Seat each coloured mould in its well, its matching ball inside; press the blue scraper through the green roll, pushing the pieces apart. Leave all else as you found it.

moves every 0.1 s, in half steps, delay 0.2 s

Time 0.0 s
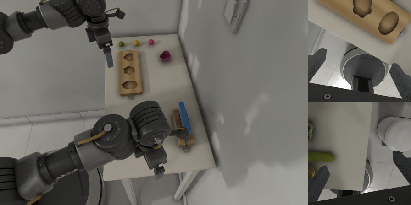C555 R500651302500600500542500409110e430601268 L457637397500600500541500409110e383599379

hold
B505500498
B517500491
B533500483
B545499478
B551499475
B548499476
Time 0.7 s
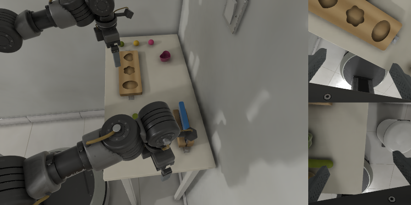C555 R510650300500600500538500407110e440601270 L471636397501600500537500407110e398599383

R497498497 B540499480
R491494496 B526500487
R490494498
hold
hold
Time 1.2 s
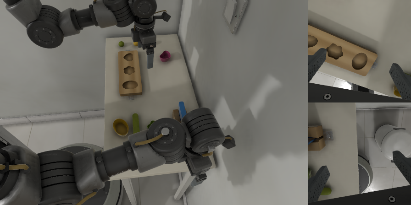C555 R527651298499600500532500405110e454601272 L494637398499600500532500405110e419599387

hold
hold
L513516464502508494494
L517528427503514486488
L517536401506520481500
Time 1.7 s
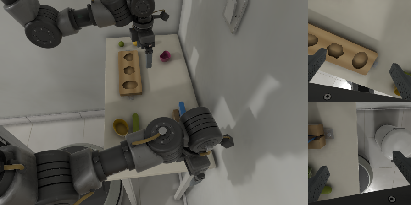C555 R526651299500600500532500405110e453601272 L494638396501600500530500405110e418599387

L518536399504520480486
L521538396502522479500
L525540398502520479494
L524542395502522479500
L522538394500522478494
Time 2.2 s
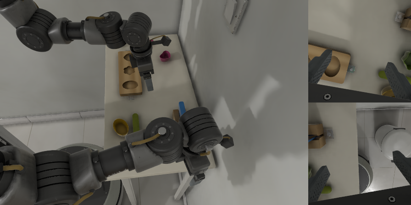C555 R526651298500600500532500405110e453601272 L499647370518598503513500401086e414601385

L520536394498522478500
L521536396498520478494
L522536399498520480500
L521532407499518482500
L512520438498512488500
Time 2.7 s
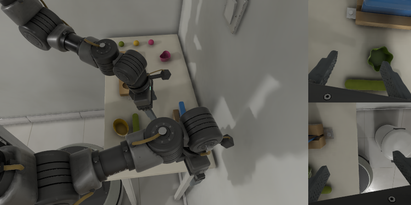C555 R526651298500600500532500405110e453601272 L505657345535594499495500400074e418599384

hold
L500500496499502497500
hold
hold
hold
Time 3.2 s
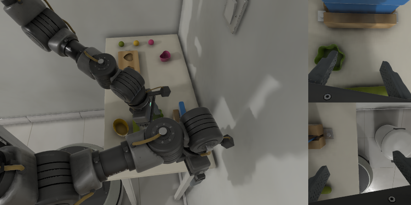C555 R526651298500600500532500405110e453601272 L506659337540591496490500401074e421598382

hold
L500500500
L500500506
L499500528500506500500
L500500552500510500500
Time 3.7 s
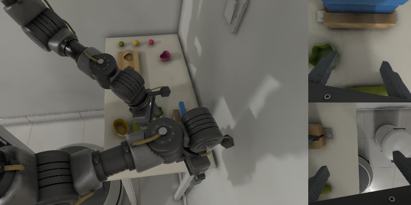C555 R526651298500600500532500405110e453601272 L506659337540591496490500401074e420598382

L501502576500514500500
L502508579498516499500
L501530556
L500548526500506500500
L500542504
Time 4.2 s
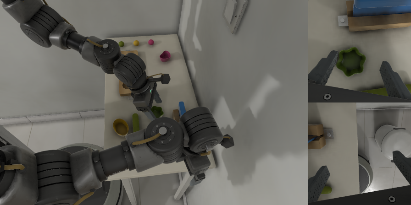C555 R526651299500600500532500405110e453601272 L506662352540591491479499402074e415600390

L500528500
L501512498
hold
L499500502
L497500501500500500460
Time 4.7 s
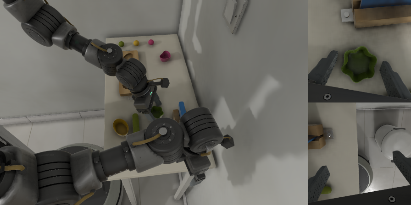C555 R526651298500600500532500405110e453601272 L507669353540591491478500402074e417600390

L498500499500500500460
L501500498500500500460
L500500500500500500460
L500500500500500500490
L500500500500500500490
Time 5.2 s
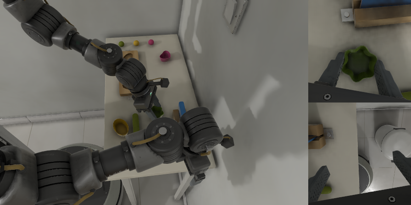C555 R526651298500600500532500405110e453601272 L507669353540591491478500402051e417600390

L500496500500498500490
L500472500
L500446500500500500500
L500430500
L500432500
L500458500
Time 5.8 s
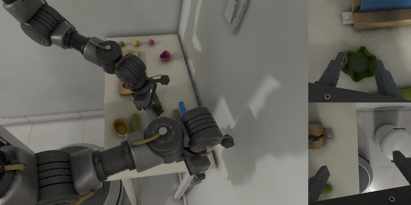C555 R526651298500600500532500405110e453601272 L507661353540591491479500402051e415600390

L500482500
hold
hold
hold
L481502535500504500500
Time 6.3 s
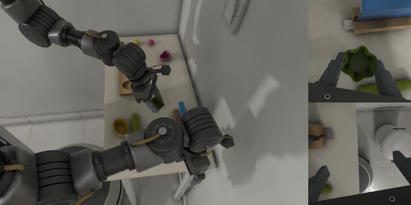C555 R526651298500600500532500405110e453601272 L507654353540591491479500402051e414601390

L462504571500506500500e451512530
L450506596500508500500e436514534
L448506600500510500500e438512524
L445506603500510500500e441510517
L447506597500510500500e451506514
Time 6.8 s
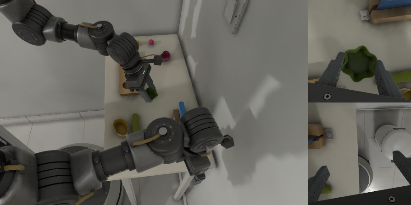C555 R526651299500600500532500405110e453601272 L498655370539591489473500404051e403603395

L446506601500508500500e460504518
L446506601499508502500
L447506602499508502500
L449508598502510501500
L455518588500508500500
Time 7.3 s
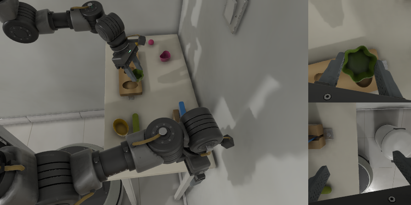C555 R526651298500600500532500405110e453601272 L484656395538591485466499406051e393604401

L464528567500506500500
L480536537
L492538514502502501500
L499532502
L500526500
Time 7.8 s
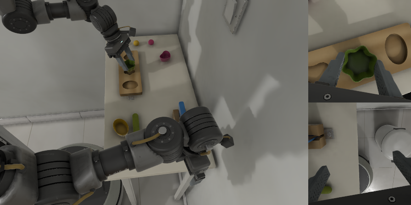C555 R526651299500600500532500405110e453601272 L477663409537591484461499408051e387602409

hold
hold
L500502500
L500502500
hold
L500502500500500500516
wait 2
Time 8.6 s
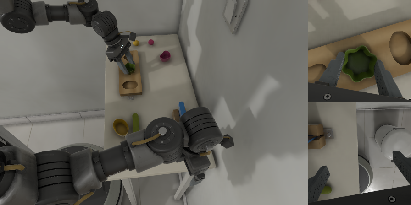C555 R526651298500600500532500405110e453601272 L477667409537591484461500408051e387602410

hold
hold
hold
L500484496500498500500
L501456487499496502500
L499448465501486503500
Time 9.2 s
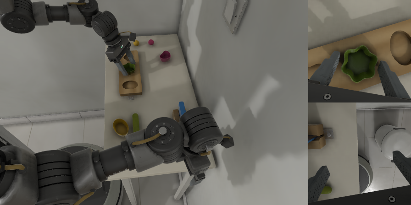C555 R526651298500600500532500405110e453601272 L477667409537591484461500408067e386603409

L499468435502474505500
L497490408501466507508
L498498400501462509500
L499500398501462509511
L498502400501462509500
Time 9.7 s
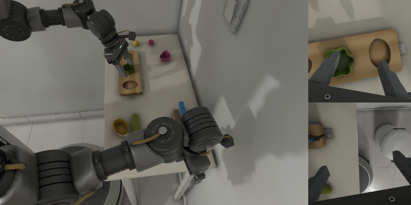C555 R526651298500600500532500405110e453601272 L476659395536593492479499402074e383605397

L495502401501462509504
L495502403501462507500
L494502400500462506504
L494502398499462508500
L495500396496462509504
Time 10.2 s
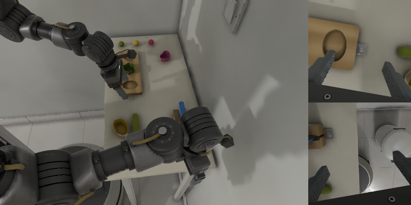C555 R526651299500600500532500405110e453601272 L476659370530595504513500401087e391604402

L494500398496462509500
L494500400497462507503
L495500403497464507500
L496500425496474505500
L500500459497486503500
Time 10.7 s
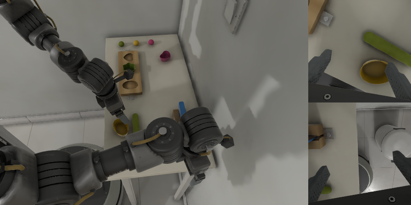C555 R526651298500600500532500405110e453601272 L474660345520597510546500411093e407603390

hold
hold
hold
hold
L500524500
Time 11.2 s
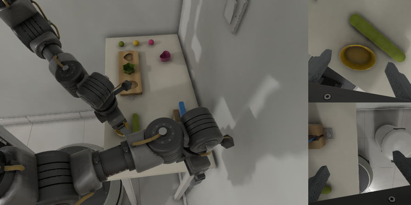C555 R526651298500600500532500405110e453601272 L474660337517598511554499416093e409602385

L498548499502500501500
L497550501
L499532502
L500516500
hold
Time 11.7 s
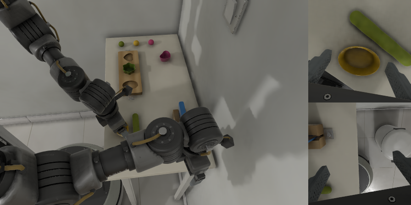C555 R526651298500600500532500405110e453601272 L474668337517598511554501416093e408602383

hold
L500500500501500498460
L499500502501500498460
L499500502500500500460
L500498500500500500460
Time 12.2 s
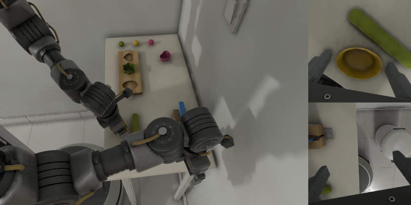C555 R526651298500600500532500405110e453601272 L474669337518598512554500416084e408602383

L500500500500500500490
L500500500500500500490
L500496500500500500490
L500476500
L500456500
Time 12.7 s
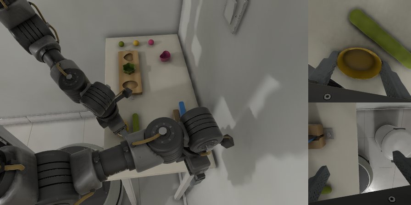C555 R526651298500600500532500405110e453601272 L474669337518598511554500416070e408602383

L502446501
L500448500
L500466500
hold
hold
